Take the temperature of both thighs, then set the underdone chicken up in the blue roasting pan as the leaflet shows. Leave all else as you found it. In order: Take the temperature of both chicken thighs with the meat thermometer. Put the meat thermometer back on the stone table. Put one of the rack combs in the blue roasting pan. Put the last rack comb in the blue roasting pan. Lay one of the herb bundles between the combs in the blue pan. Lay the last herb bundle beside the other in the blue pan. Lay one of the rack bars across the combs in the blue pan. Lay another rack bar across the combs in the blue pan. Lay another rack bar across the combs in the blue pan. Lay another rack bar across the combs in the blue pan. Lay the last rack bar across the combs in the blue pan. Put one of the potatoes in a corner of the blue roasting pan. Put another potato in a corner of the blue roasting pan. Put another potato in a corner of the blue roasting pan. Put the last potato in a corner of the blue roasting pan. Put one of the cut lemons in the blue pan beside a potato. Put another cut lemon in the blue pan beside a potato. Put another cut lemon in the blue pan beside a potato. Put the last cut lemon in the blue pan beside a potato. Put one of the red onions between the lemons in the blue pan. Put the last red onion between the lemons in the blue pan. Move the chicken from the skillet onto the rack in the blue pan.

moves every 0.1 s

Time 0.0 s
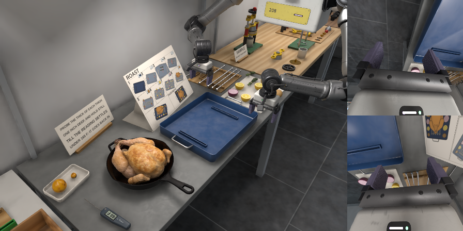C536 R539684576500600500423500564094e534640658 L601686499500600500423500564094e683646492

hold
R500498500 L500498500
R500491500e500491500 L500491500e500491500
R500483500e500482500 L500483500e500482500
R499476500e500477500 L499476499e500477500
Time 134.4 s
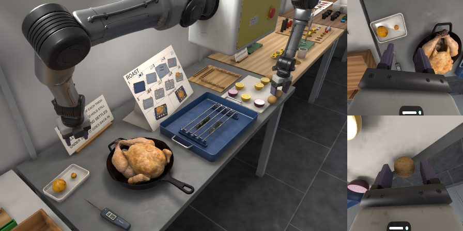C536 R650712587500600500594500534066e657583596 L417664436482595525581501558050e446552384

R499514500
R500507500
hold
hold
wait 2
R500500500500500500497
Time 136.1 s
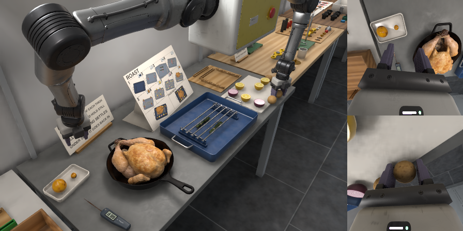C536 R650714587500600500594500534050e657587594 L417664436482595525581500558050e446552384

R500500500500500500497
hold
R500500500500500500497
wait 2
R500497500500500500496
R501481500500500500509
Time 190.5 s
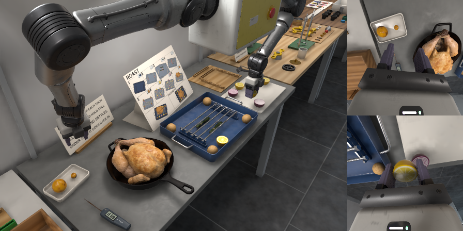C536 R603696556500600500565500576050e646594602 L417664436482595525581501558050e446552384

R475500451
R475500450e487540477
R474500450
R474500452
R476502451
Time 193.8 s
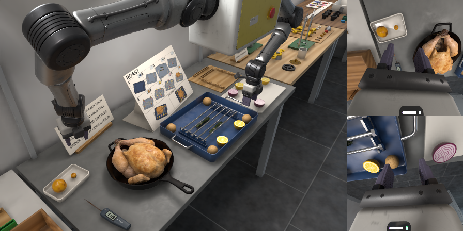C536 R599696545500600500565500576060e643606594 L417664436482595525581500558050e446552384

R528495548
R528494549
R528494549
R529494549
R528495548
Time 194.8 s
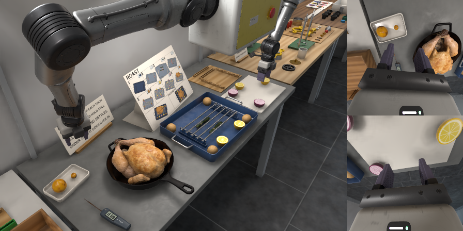C536 R629690596500600500565500576060e650567610 L417664436482595525581500558050e446552384

R527495547
R526495544
R523496539
R518496532
R513497524
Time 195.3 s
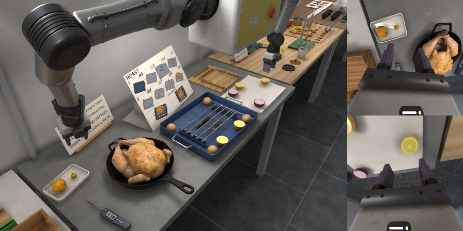C536 R640688616500600500565500576060e649561611 L417664436482595525581500558050e446552384

R507499514
R504500506
R501500501
hold
hold
R500503500500500500510
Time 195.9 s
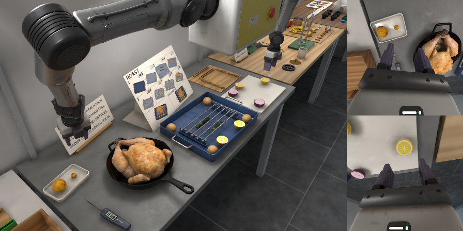C536 R642688619500600500565500576060e649560611 L417664436482595525581500558050e446552384

R498518502
R495534504
R494541503
R496538503
R499532502e489532499
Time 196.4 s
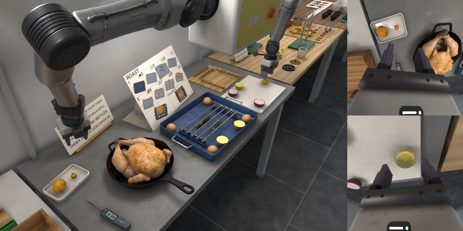C536 R640703620500600500565500576070e647576609 L417664436482595525581501558050e446552384

R500527502
R500520501500499500500
R501514500
R501507501
R500503501
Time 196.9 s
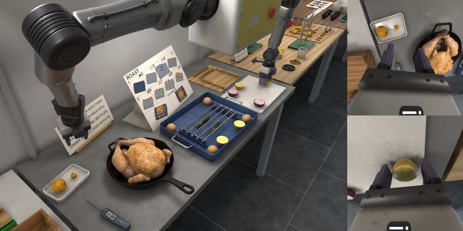C536 R640713620500600500564500576070e643585609 L417664436482595525581501558050e446552384

hold
hold
R500500500500500500497
R500500500500500500496
hold
R500500500500500500497
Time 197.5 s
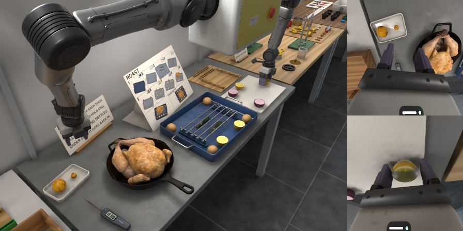C536 R640713620500600500564500576066e643586609 L417664436482595525581500558050e446552384

hold
R500499500500500500497
hold
R500500500500500500497
hold
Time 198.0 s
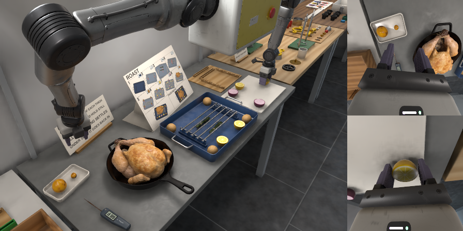C536 R640713620500600500564500576057e643585609 L417664436482595525581500558050e446552384

R500500500500500500497
hold
R500500500500500500497
R500500500
hold
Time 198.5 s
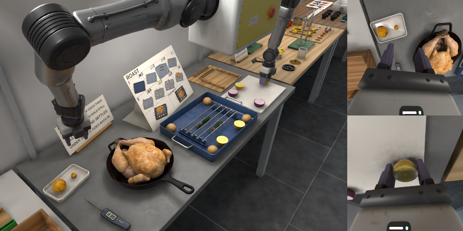C536 R640713620500600500564500576051e643585609 L417664436482595525581500558050e446552384

R500497500500500500497
R500483500
R499467499
R492459495
R480462487
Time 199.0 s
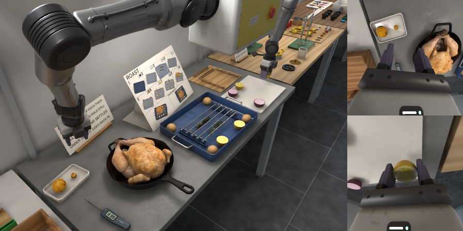C536 R638699619500600500564500576050e647574610 L417664436482595525581500558050e446552384

R466478478
R457492473
R453500470
R453501470500501500500
R453501471
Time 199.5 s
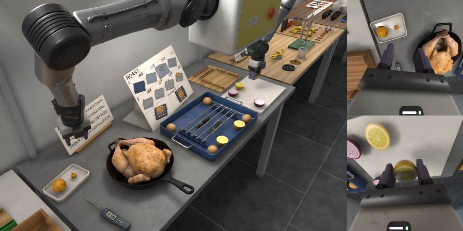C536 R618696606500600500565500576050e648573610 L417664436482595525581501558050e446552384

R453501471
R453500471
R454500471
R454500470
R454500470
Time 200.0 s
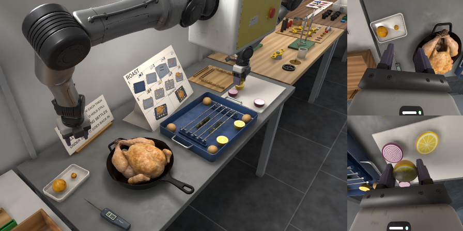C536 R591696589500600500565500576050e644587608 L417664436482595525581501558050e446552384

R453500471e482534495
R453500471e478536494
R453500471e476537492
R454500470
R454500470
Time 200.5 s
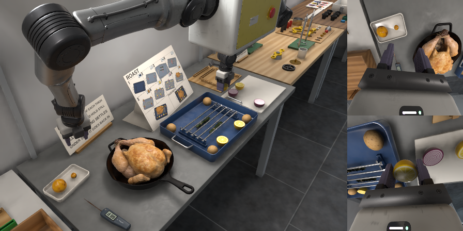C536 R570696575500600500565500576050e633606604 L417664436482595525581501558050e446552384

R454500471
R454501471
R454501471
R454502471e460531484
R457507473
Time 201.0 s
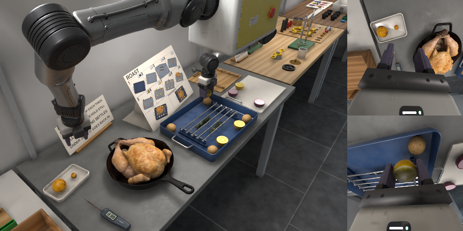C536 R543697559500600500565500576050e615624595 L417664436482595525581501558050e446552384

R469521481
R483534489
R495538496
R500534499
R501523501
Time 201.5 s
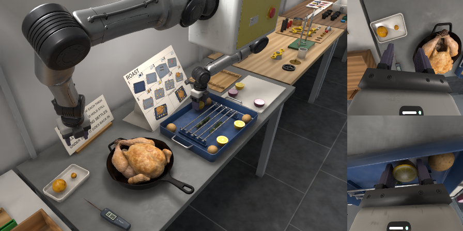C536 R537713554500600500565500576050e604633587 L417664436482595525581501558050e446552384

R501513500
R500505501
R500502500
hold
hold
R500501500500500500510
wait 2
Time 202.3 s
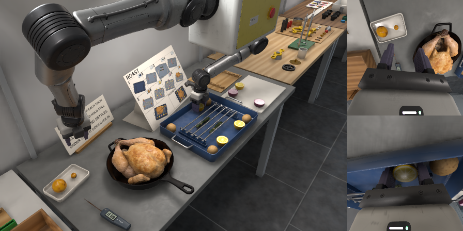C536 R537715555500600500565500576054e604634585 L417664436482595525581500558050e446552384

R500501500
hold
hold
R500490500
R500471500e505492512
R506461505
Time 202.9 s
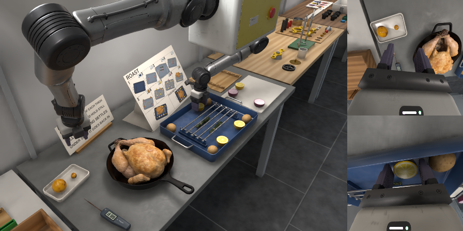C536 R537710554500600500565500576060e605633587 L417664436482595525581501558050e446552384

R516462513
R528472521
R537483528
R542490533
R544492534
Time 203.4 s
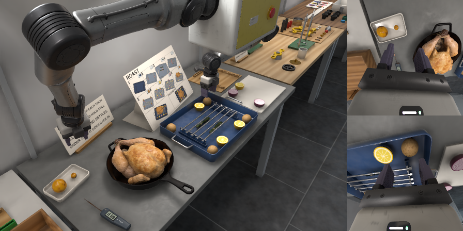C536 R551697566500600500565500576060e620620598 L417664436482595525581500558050e446552384

R544492533e533461521
R543493533
R543492533
R543492533
R543492533
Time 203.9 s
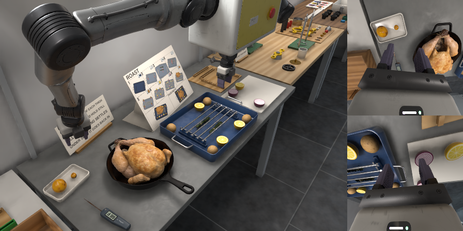C536 R574693583500600500565500576060e636599607 L417664436482595525581500558050e446552384

R543493533
R543493533
R543492533
R538493529
R529495522
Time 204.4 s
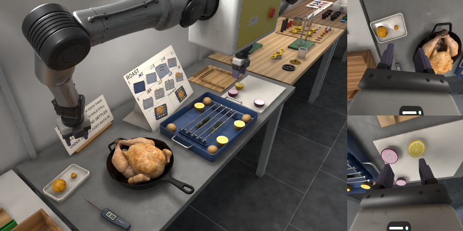C536 R595689600500600500565500576060e645578611 L417664436482595525581500558050e446552384

R518497513
R509498507
hold
R501500500
hold
hold
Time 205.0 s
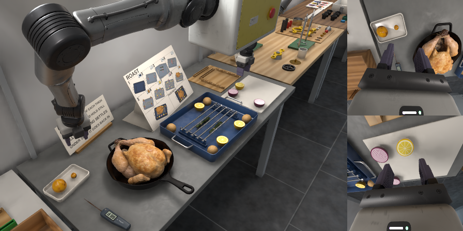C536 R601688604500600500565500576060e646574611 L417664436482595525581500558050e446552384

hold
R498518502500500500510
R496536504
R495542503
R497537503
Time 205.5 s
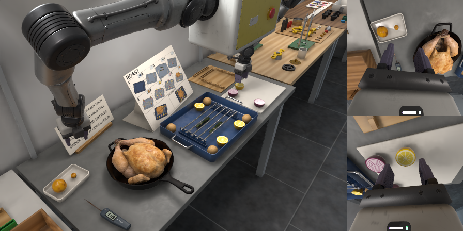C536 R599701605500600500565500576064e644584609 L417664436482595525581501558050e446552384

R500532503
R500527501
R500520500
R500514500e493510499
R500507500
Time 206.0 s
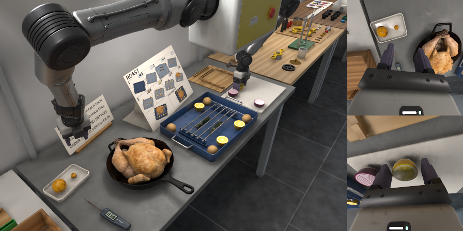C536 R599713605500600500565500576070e640595607 L417664436482595525581501558050e446552384

hold
hold
R501500500
R500500500500499500497
R500500500
hold
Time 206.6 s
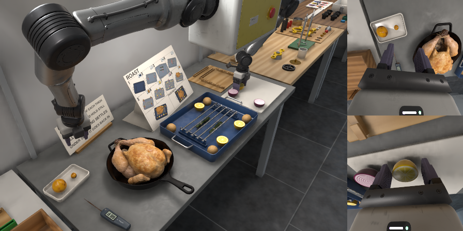C536 R599713605500600500564500577070e639595607 L417664436482595525581500558050e446552384

hold
R500500500500500500496
hold
R500500500500500500497
hold
